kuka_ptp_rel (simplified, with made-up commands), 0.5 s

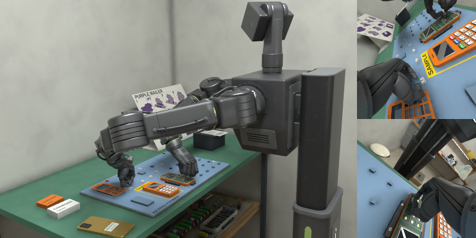R joints 87 2 -111 85 127 -74 -105, 338 67 28, -1 0 -100, -100 7 1, 0, tips 14 30 90, 15 47 91, 5 36 59, -8 34 52, -18 33 47. L joints 83 59 -105 95 112 -46 -54, 494 230 18, -2 7 -100, -23 97 7, 5, tips 15 -27 90, 15 -52 92, 5 -37 62, -8 -34 56, -18 -33 50. Torso joints 730. Base. Camera -352 1107 545, 56 -80 -23, -82 -57 -3

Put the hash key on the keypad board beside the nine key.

R: PTP_REL {A1 -0.80, A2 -0.51, A3 -0.35, A4 -0.88, A5 -0.64, A6 -0.37, A7 -0.74}
L: PTP_REL {A1 -0.72, A2 0.32, A3 -0.33, A4 1.03, A5 -0.99, A6 1.13, A7 0.63}
L: GRIP(5.7)
